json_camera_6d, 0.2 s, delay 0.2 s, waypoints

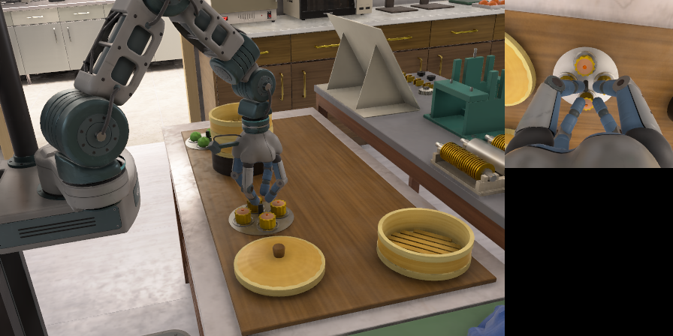R 17 60 1120, 5 91 42, 44 -40 80, 27, tips 0 -23 157, 23 0 157, 0 23 158, -23 0 157. Base. Camera 1306, -5 -91 -42
{"arm": {"position": [0.017, 0.060, 1.120], "rotation": [-0.894, -0.143, 0.424, 0.444, -0.399, 0.802], "gripper": 0.027, "thumb": [0.000, -0.023, 0.157], "index": [0.023, 0.000, 0.157], "middle": [0.000, 0.023, 0.158], "ring": [-0.023, 0.000, 0.157]}, "base": [0.000, 0.000, 0.000]}

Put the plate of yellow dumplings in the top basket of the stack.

{"arm": {"position": [0.018, 0.067, 1.117], "rotation": [-0.896, -0.141, 0.422, 0.441, -0.399, 0.804], "gripper": 0.027, "thumb": [0.000, -0.023, 0.158], "index": [0.023, 0.000, 0.157], "middle": [0.000, 0.023, 0.158], "ring": [-0.023, 0.000, 0.157]}, "base": [0.000, 0.000, 0.001]}
